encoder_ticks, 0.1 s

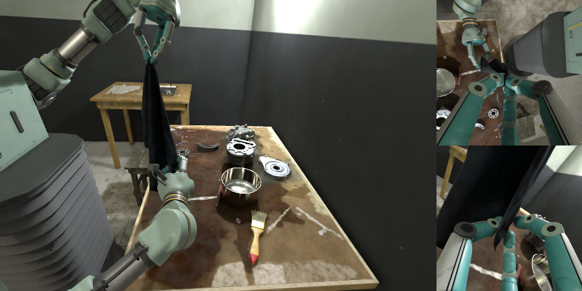R joints 47 24 -43 85 143 -69 36, 522 35 183, -7 100 -3, 100 7 6, 14, tips 0 -14 146, 13 8 146, -14 8 146. L joints 132 17 -105 55 -78 137 -158, 467 68 487, -27 -38 -88, -85 -34 41, 0, tips 0 2 145, 6 -7 150, -7 -3 149. Torso joints 274. Camera 593 -472 556, 9 86 -51, 100 -7 5
2585,2324,1561,3016,3679,1259,2463,14,0,-14,146,13,8,146,-14,8,146,3548,2245,853,2670,1159,3601,251,0,0,2,145,6,-7,150,-7,-3,149,274

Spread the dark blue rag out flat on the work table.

2585,2327,1562,3015,3682,1257,2463,14,0,-13,146,14,8,147,-14,8,146,3548,2245,853,2670,1159,3601,251,49,0,-24,126,-31,18,112,33,19,111,274
